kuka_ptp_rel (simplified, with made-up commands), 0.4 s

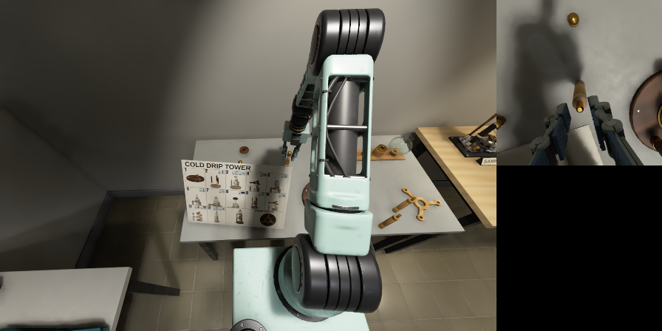R joints 5 49 -4 99 6 32 -3, 534 -73 874, 0 0 -100, -18 -98 0, 28. Torso joints 449. Base. Camera -7 133 1575, 58 -2 -82, -4 -100 0

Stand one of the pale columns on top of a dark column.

PTP_REL {A1 0.12, A2 1.70, A3 0.15, A4 -0.56, A5 0.11, A6 -1.13, A7 -0.09}
